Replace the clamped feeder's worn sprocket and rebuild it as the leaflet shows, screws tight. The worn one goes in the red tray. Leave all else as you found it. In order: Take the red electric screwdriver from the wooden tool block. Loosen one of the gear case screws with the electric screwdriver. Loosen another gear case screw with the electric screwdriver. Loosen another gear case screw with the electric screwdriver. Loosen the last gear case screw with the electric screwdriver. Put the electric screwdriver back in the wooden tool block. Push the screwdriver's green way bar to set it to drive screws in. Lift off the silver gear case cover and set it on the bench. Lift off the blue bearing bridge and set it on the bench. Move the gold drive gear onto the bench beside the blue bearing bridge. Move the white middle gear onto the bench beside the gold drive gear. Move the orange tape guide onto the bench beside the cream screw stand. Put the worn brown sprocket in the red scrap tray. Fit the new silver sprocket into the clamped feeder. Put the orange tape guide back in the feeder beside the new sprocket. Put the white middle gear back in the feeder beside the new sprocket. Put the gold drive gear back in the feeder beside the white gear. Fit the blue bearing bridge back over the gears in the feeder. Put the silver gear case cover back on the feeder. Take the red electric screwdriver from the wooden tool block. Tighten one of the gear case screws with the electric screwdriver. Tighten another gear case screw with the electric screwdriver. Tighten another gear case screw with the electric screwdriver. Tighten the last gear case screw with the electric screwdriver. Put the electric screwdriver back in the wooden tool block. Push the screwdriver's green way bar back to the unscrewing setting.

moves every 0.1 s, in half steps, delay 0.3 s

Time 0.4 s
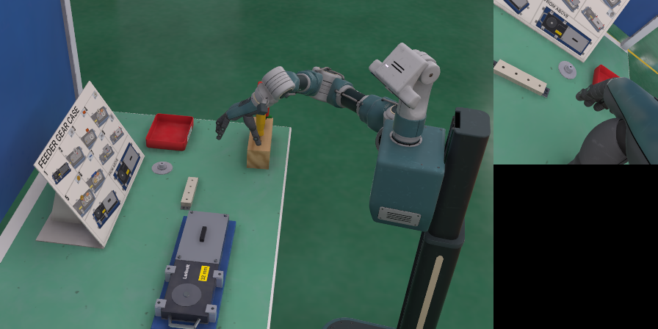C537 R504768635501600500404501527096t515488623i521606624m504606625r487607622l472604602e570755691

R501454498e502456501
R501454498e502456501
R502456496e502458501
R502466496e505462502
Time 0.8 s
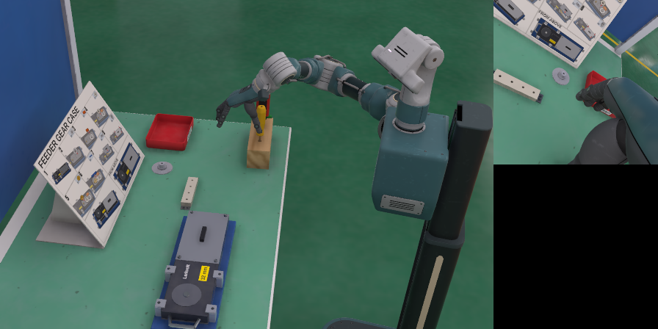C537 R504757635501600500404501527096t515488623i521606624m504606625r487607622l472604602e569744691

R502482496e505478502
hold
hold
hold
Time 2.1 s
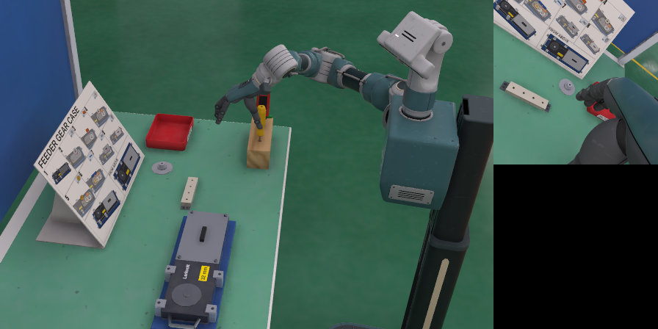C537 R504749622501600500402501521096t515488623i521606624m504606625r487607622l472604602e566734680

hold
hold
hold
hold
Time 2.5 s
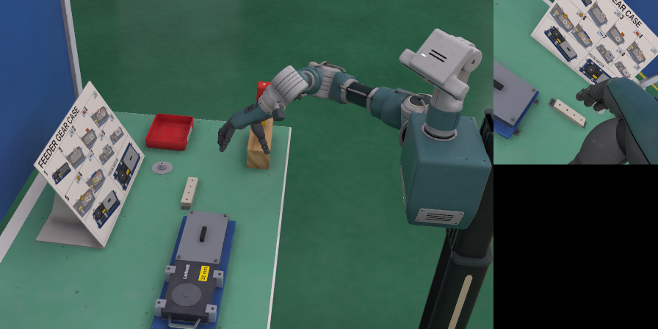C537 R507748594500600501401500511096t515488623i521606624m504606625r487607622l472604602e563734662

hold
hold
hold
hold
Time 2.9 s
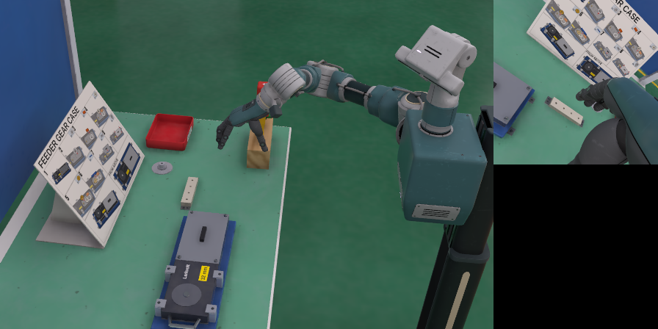C537 R506749598501600500401501511096t515488623i521606624m504606625r487607622l472604602e562734663

R506498522504502500500t500505501i500495501m500495500r500495500l500497502
R510496548509502500500t500510501i500490501m500489500r500489500l500492504
R514494572514502497500t500511501i500488501m500488500r500488500l500491504
R518494589517504496500t500512500i500488500m500488500r500488500l501492504
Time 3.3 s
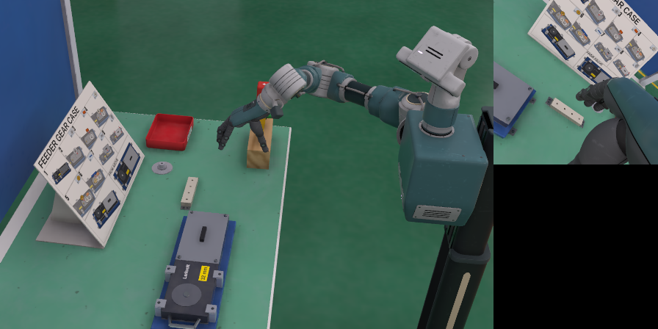C537 R506749597501600500401501511096t515488623i521606624m504606625r487607622l472604602e562734663

R517496595517506496500t500509500i500493500m500493500r500494500
R517496597519506497500t500509501m500498500r500494500l500495502
R516494599519504497500t500503500i500499500m500498500r500498500l500494502
R518494599519504497500t500503500i500499500m500499500r500496500
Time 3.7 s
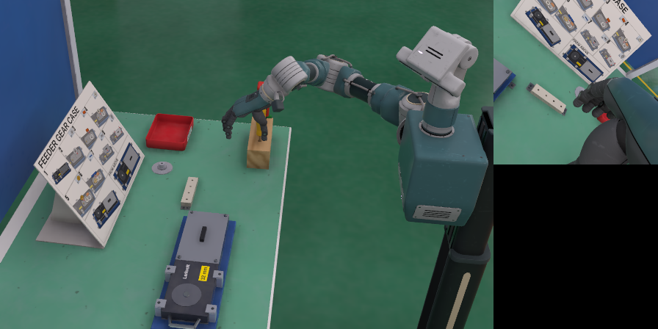C537 R509748612502600510401501513077t515500624i521592626m504593625r488593622l472595607e571732670

R519496598519506497500t501515499i500492500m500495500
R519496598519506497500t500500499i500498500m500498500r500498500
R516496599519504497500t500504500i500497500m500497500r500499500
R516496599519504497500t499493500i500502500
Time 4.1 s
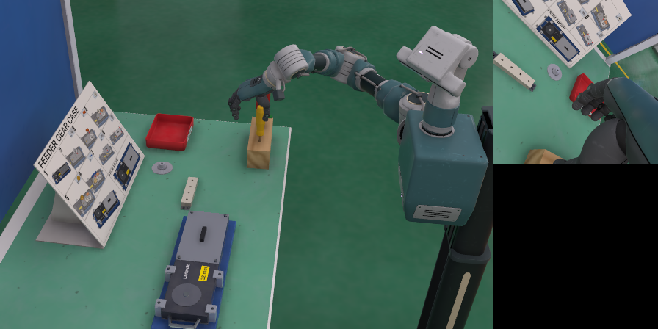C537 R513747635505597522401501517066t515508625i521588626m504589625r488588622l472589609e585730678

R519496598519506497500
R517494597519506497500i500501500
R514494587516504498500
R514496574513502499500
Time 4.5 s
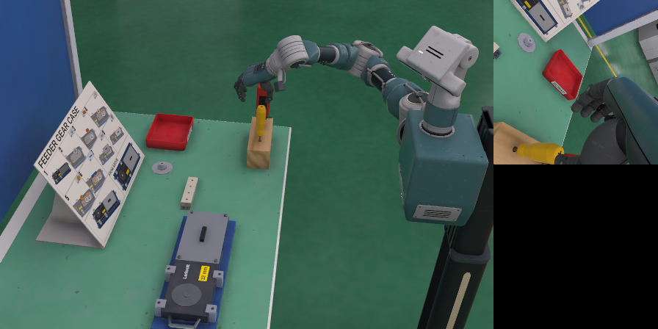C537 R516746658509593535402501521058t515512624i521584626m504586625r488586622l472588609e598728683

R512498553511502500500
R509498534507502499500
R504498517504502500500
hold
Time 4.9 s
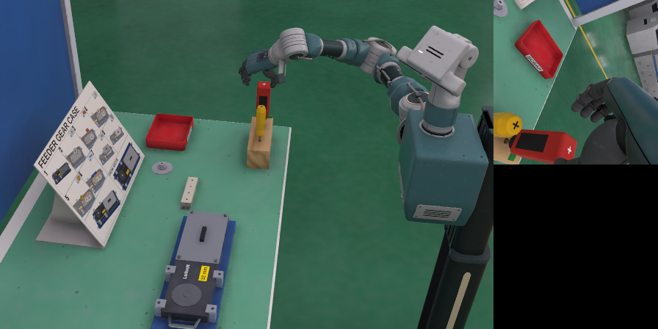C537 R519746678512588545403500524062t515509624i521585626m504586625r488586622l472588609e608726685

R502498496
hold
hold
hold
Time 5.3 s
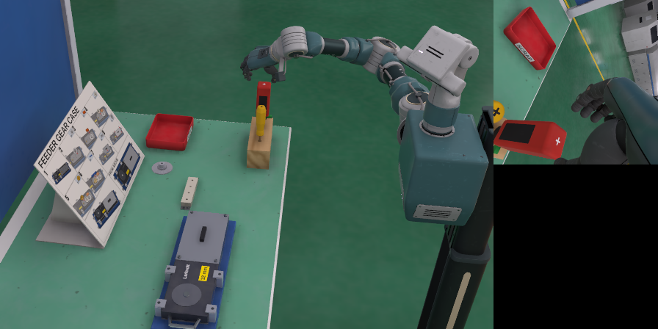C537 R520746683512587548403500525062t515509624i521585626m504586625r488586622l472588609e610726686

R502496496
R504496495
hold
hold
hold
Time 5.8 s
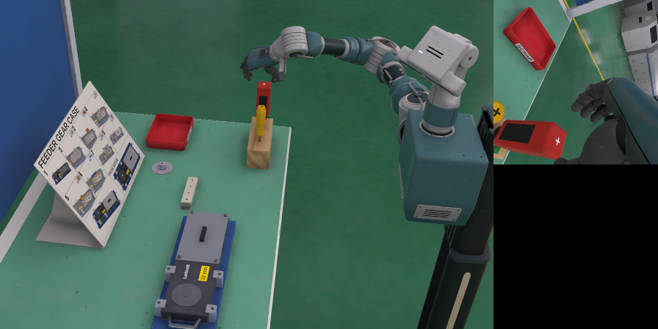C537 R520745683512587548403500525062t515509624i521585626m504586625r488586622l472588609e610726686

R504516500501496498500
R507534503501494498500
R507550503
R504560500
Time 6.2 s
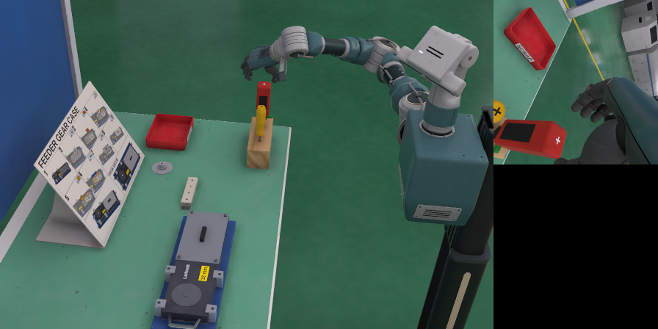C537 R521745683512587548403500525062t515509624i521585626m504586625r488586622l472588609e610726686

R503560497
R502550496
R502536496
R503522497
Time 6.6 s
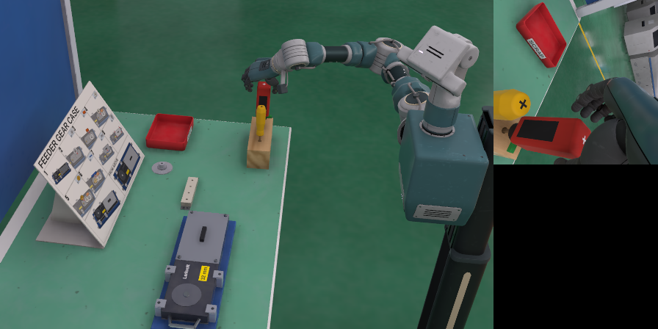C537 R522757684512586549403501523062t515509624i521585626m504586625r488586622l472588609e614727686

R503510499
hold
hold
Rt500503500i500498500m500497500r500497500l500498500
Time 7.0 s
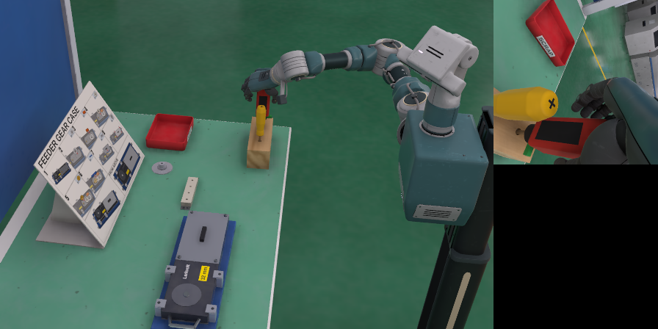C537 R522765683512586549403501523062t515509624i521585626m504586625r488586622l472588609e616727686

Rt500505500i500496500m500495500r500495500l500496500
Rt500505500i500496500m500495500r500495500l500496500
Rt500505500i500495500m500495500r500495500l500496500
Rt500504500i500495500m500495500r500495500l500496500
Rt500504500i500495500m500495500r500495500l500496500
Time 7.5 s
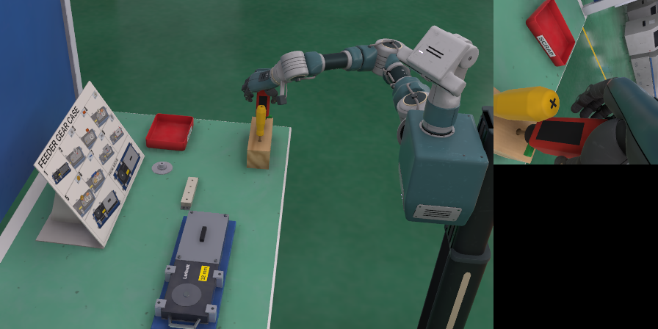C537 R522765684512586549403500523055t515512624i521583626m504582625r488582622l472585610e616727686

Rt500504500i500495500m500495500r500495500l500496500
Rt500504500i500495500m500495500r500495500l500496500
Rt500499500i500494500m500495500r500499500l500496500
Ri500494500m500498500l500496500
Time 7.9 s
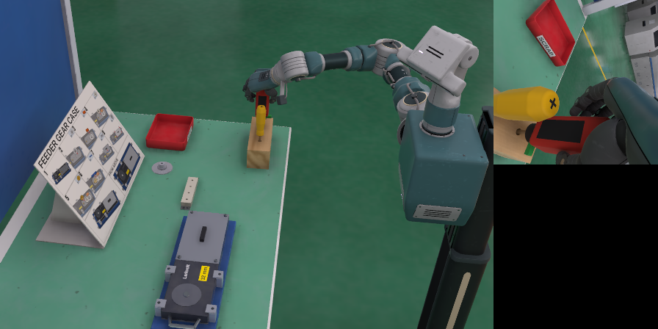C537 R522765684512586549403500523045t515517624i521577626m504576625r488576622l472580609e616727686

Ri500494500m500500499r500501500l500496500
Ri500494500m500501500l500496500
Rt500508499i500496499m500497499r500499500l500493500
Rt501522496i500491497m500494499r500497499
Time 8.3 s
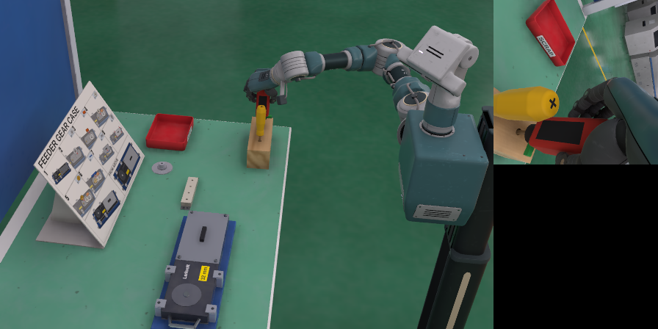C537 R522765684512586549403500523041t515515625i521570626m504572626r488575622l472575609e616727686

Rt503533491i499485495m500491497r500496499
Rt503534491i499483495m500491498r500496499l501497499
Rt503533490i499481494m500489497
hold
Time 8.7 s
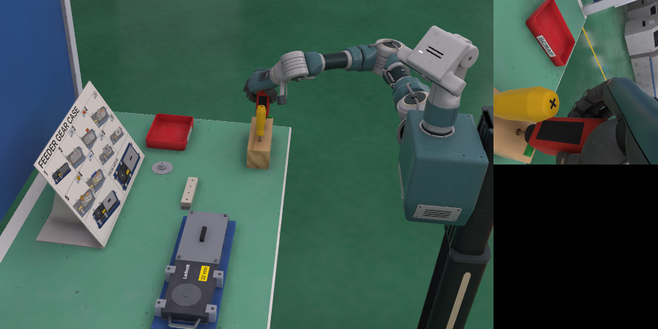C537 R522765684512586549403500523038t515517624i521569625m504571625r488574621l472568610e616727686

Rt502533490r500497500
hold
hold
hold
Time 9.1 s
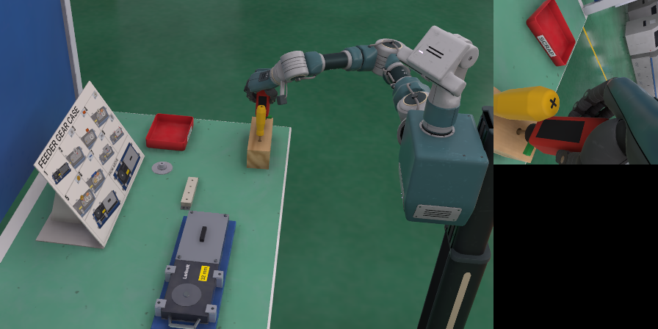C537 R522765683512587549403501523036t516519624i520569625m504571625r487572621l472567609e616727686

Rt501533490r500496499
R502488496
R502470496
R502452496
R502442496
R502434496t500533490l501499500
R502426496
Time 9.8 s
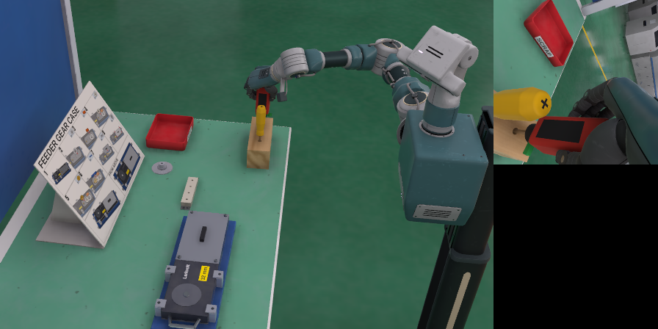C537 R522761683512587549403501523036t516518624i520569625m504571625r487572621l472567609e616727686

R500416491
R496408483502498501500
R493402471502496501500
R492400457500496500500t499533490
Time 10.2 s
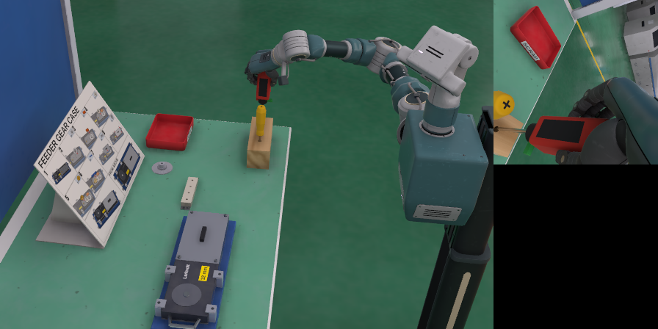C537 R522747683512587549403501523036t516518624i520569625m504571625r487572621l472567609e613726686

R491398450500496500500
R490398448500496500500e439452480
R487402444500496500500e450436480
R488406438502496501500e456430476
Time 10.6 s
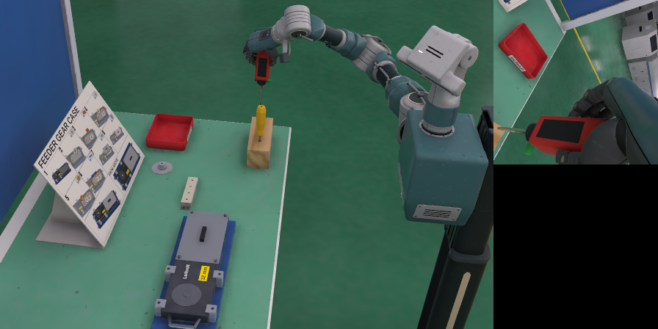C537 R520726677510587549402500520036t516518624i520569625m504571625r487572621l472567609e602724684

R484418426502494501500e460426472
R480428415502494501500t498533490m501490497r501497499e461420464
R478442405500492500500e467424461
R477456398500490500500e474428460
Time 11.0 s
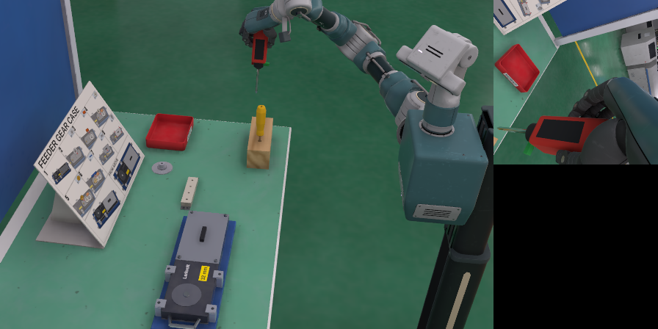C537 R516706664508587549401500517036t516518624i520569625m504571625r487572621l472567609e589712679

R476470396500488500500e481430459
R475482393500488500500e481430453
R476492391499490502500e483434449
R476498391499490502500e483438444
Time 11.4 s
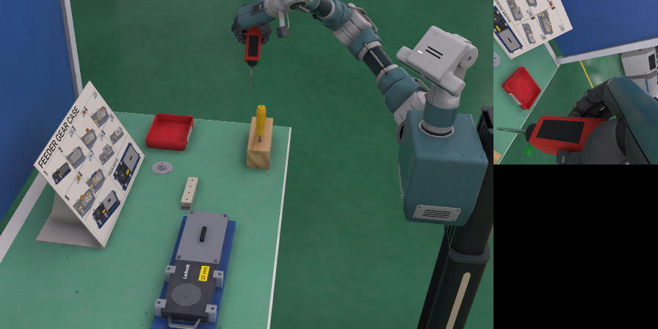C537 R510695644505586550401500510036t515518624i520569625m504571625r488572621l472567609e581695671

R476504391500490500500e472456444
R475512393500490500500e459476445
R474526395500488500500e453490447
R477536398500488500500
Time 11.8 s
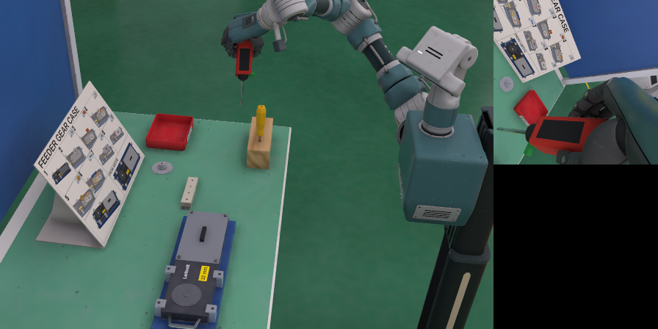C537 R504694621502586550400501502036t515518624i520569625m504571625r488572621l472567609e577679659

R480550406499490502500
R480562415499494502500
R483576425500494500500
R487586435500494500500
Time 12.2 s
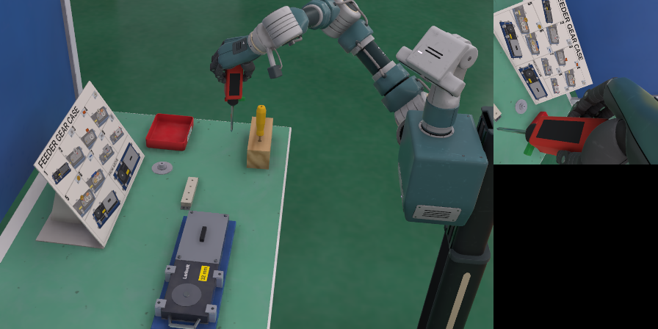C537 R498701599498586550400501494036t515518624i520569625m504571625r488572621l472567609e567676646

R490592443
R491594450500496500500
R490594452500494500500
R492590457
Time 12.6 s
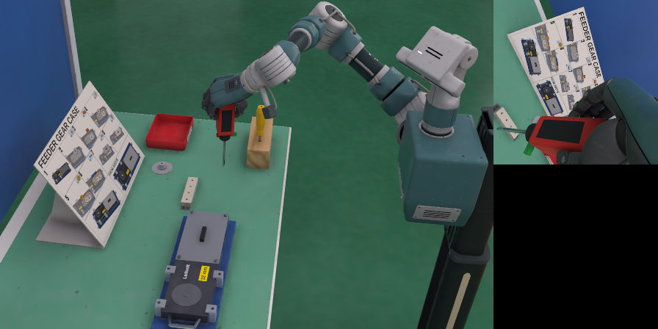C537 R494719584495587550400500490036t515518624i520569625m504571625r488572621l472567609e558680638

R495578467499496502500
R498560480
R501544487t497533490i500481494
R502530495
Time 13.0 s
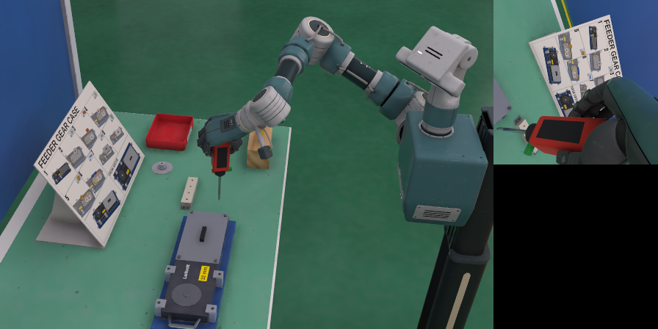C537 R491739574494587550401501487036t515518624i520569625m504571625r488572621l472567609e550688631

R502516496
hold
hold
hold
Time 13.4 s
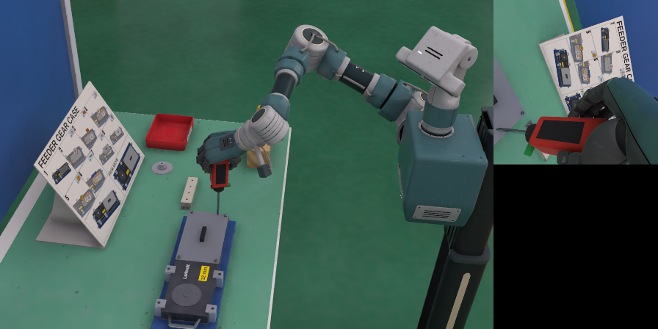C537 R491749573493587549401500486036t514518624i521569625m504571625r488572621l472568609e547693630

R511498505
R518500514
R520502520
R519502517
R517502512501500498500
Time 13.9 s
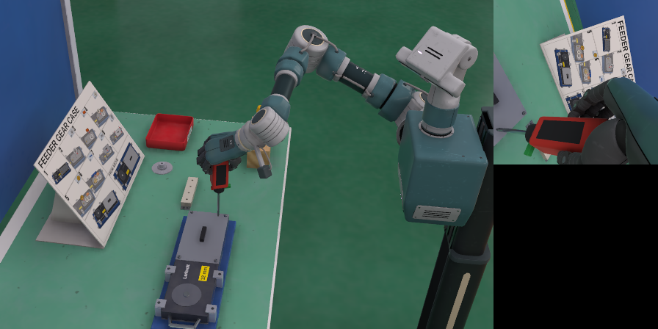C537 R491749573493587549401500486036t514518624i521569625m504571625r488572621l472568609e547693630

R514504508t499533490r500497500
R509504504
R504504500
hold
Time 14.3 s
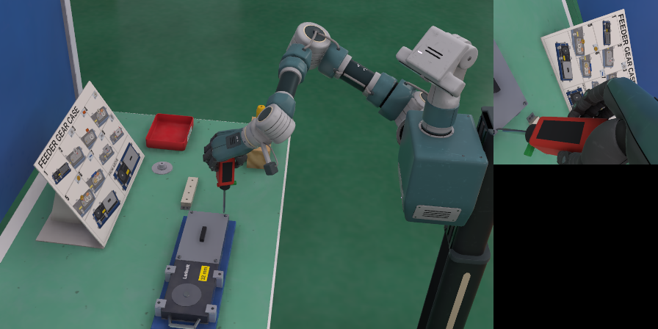C537 R495750577493587549401500486036t514518624i521569625m504571625r488572621l472568609e549693635

hold
hold
hold
R501498498
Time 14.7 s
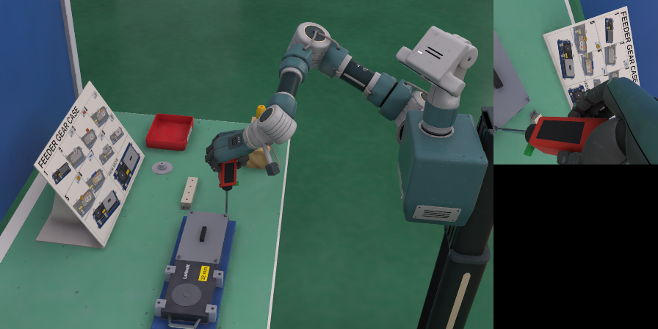C537 R496751578494587549401501486036t514518624i521569625m504571625r488573622l472568609e549694636

R498500499
R498502499
R501504498t500533490m500489496r500496499
R503506497
R503508497
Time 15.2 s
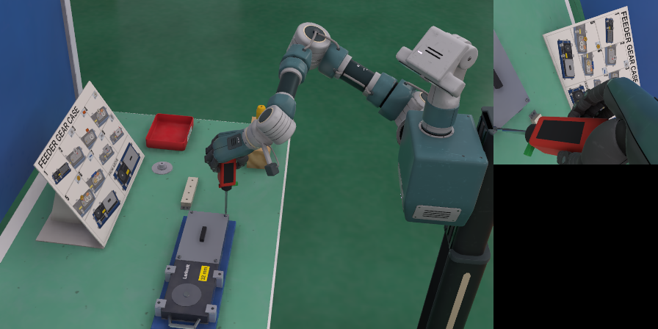C537 R496752578494587549401501486036t514518624i521569625m504571625r488573622l472568609e549694636

R502508496
R503510497
hold
R503510499
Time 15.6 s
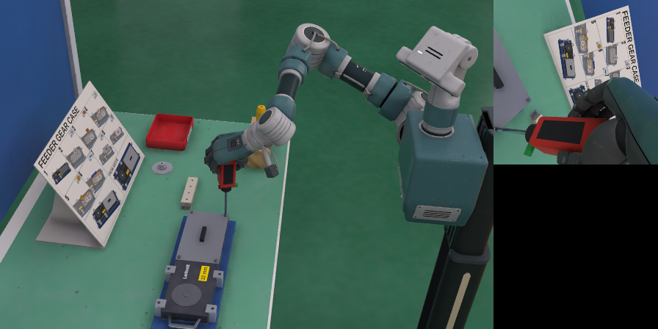C537 R496753578493587549401500486036t514518624i521569625m504571625r487572621l472568609e549695636

hold
hold
hold
hold
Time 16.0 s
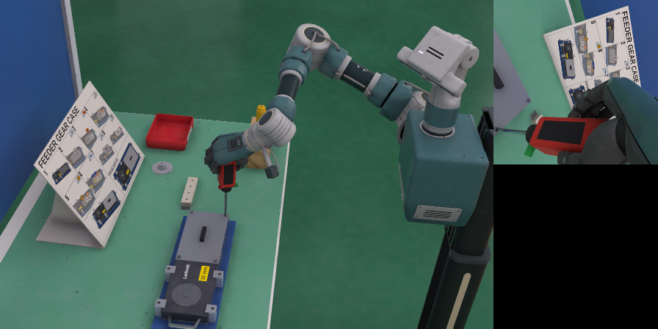C537 R496753578493587549401500486036t514518624i521569625m504570625r487572621l472568609e548695635

Rt502533490i500482495
hold
hold
R503508499
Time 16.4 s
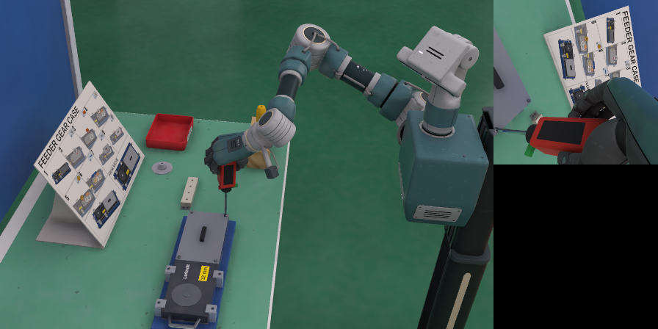C537 R496753578493587550401500486036t514518624i521568625m504570625r487572621l472568609e548695635

hold
hold
hold
hold
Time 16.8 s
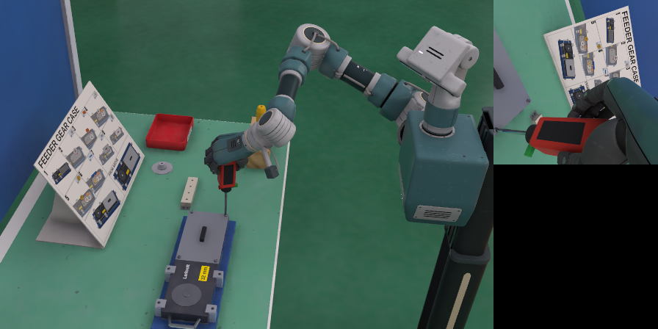C537 R495753578493587550401500486036t514518624i521568625m504570625r487572621l472568609e548695635

hold
hold
Rt503534490m501490497
hold
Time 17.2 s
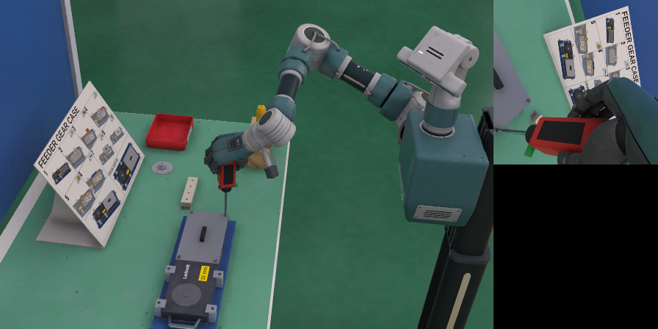C537 R495753578493587550401500486036t514518624i521568625m504570625r487572621l472568609e548695635

hold
R503508499
hold
hold
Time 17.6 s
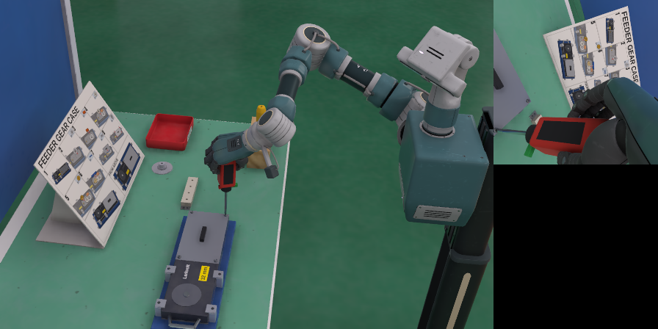C537 R495753578493587550401500486036t514518624i521568625m504570625r487572621l472568609e548695635

hold
hold
R504508500
hold
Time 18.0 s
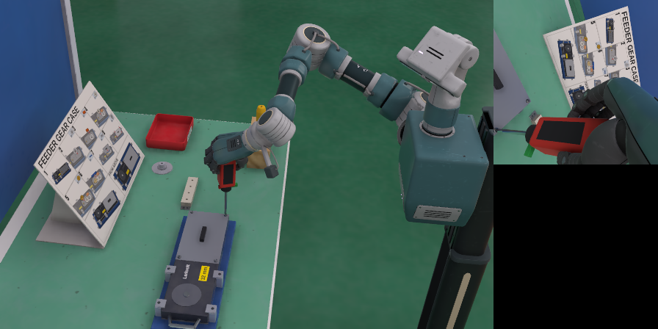C537 R495753578493587550401500486036t514518624i521568625m504570625r487572621l472568609e548695635

hold
Rt504534490
hold
hold
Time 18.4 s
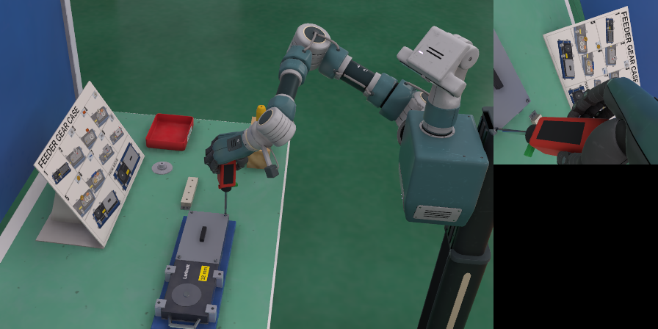C537 R495753578493587550401500486036t514518624i521568625m504570625r487572621l472568609e548694635

R503508499
hold
hold
hold
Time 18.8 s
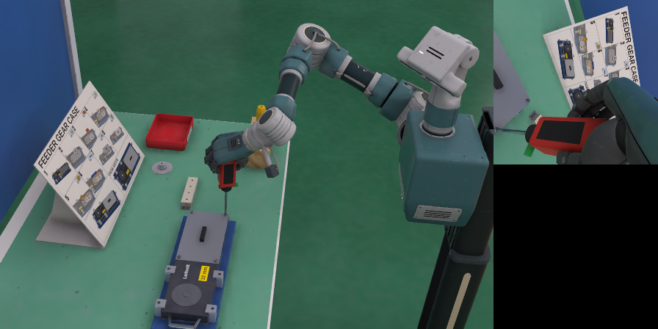C537 R496752578493587550401500486036t515518624i521568625m504570625r487572621l472567609e548694635

hold
hold
R503508499
hold
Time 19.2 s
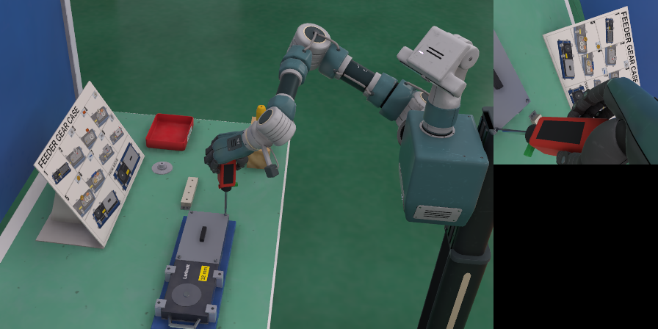C537 R495752578493587550401500486036t515518624i521568625m504570625r487572621l472567609e548694635

hold
hold
hold
hold
